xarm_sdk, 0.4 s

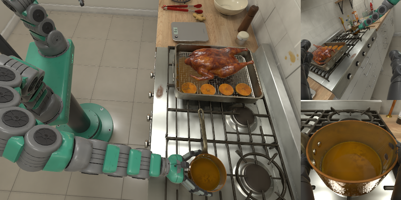R 719 -624 85, 93 -20 -32, -19 -98 6, 122, tips 0 -71 147, 12 70 147, -12 67 147. L 384 133 316, 40 -91 -9, -85 -33 -41, 126, tips 0 75 145, 12 -74 147, -12 -74 147. Camera 501 -686 771, 9 48 -87, 99 -14 2
right.set_servo_cartesian([718.7, -624.4, 84.8, 169.7, -70.8, -1.1])
right.set_gripper_position(823)
right.move_thumb(0.0, -70.5, 146.6)
right.move_index(11.5, 70.3, 146.9)
right.move_middle(-11.5, 67.0, 146.7)
left.set_servo_cartesian([383.8, 133.4, 315.7, -103.0, -65.0, -144.3])
left.set_gripper_position(850)
left.move_thumb(0.0, 75.1, 145.4)
left.move_index(11.5, -74.1, 146.5)
left.move_middle(-11.5, -74.1, 146.5)

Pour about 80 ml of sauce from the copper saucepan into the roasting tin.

right.set_servo_cartesian([718.5, -623.4, 85.9, 169.9, -71.0, -1.2])
right.set_gripper_position(725)
right.move_thumb(0.0, -34.8, 151.3)
right.move_index(11.5, 41.4, 152.2)
right.move_middle(-11.5, 37.0, 150.0)
left.set_servo_cartesian([383.8, 133.2, 315.7, -102.9, -65.1, -144.3])
